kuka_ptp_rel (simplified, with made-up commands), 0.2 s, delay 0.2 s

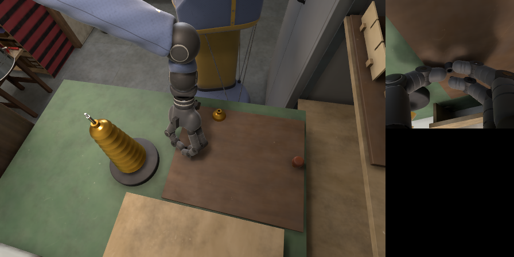R joints 118 33 -124 121 -67 -16 121, 764 -187 959, 44 -12 -89, 56 81 17, 6, tips 0 -17 159, 15 14 160, -15 8 159. Torso joints 653. Base. Camera 1039 -103 1624, -47 -7 -88, 5 99 -10

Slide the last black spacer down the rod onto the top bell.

PTP_REL {A1 2.06, A2 0.76, A3 0.93, A4 0.41, A5 -0.61, A6 2.20, A7 -1.37}
GRIP(0.0)
SET_index({index_x 0.0, index_y -1.2, index_z -0.7})
SET_middle({middle_x 0.0, middle_y -1.1, middle_z -0.6})
